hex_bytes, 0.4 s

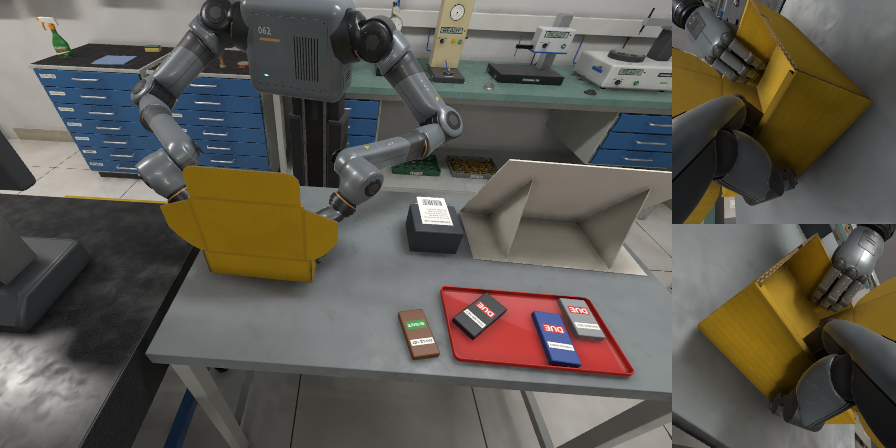R -270 560 525, -3 95 -31, 100 0 -8, 7, tips 16 36 123, 25 59 123, 6 59 124, -14 58 121. L -36 555 502, -1 90 -45, 100 0 -3, 7, tips 15 -38 123, 25 -60 124, 6 -61 124, -14 -62 121. Base. Camera 584, 2 66 75, 100 -3 0

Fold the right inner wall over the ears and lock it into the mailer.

7E49F280D7B97FD723FFF8008008008008008008008008008008008008879F27BC79D806745FFF8008008008008008008008008008008008008467FE732
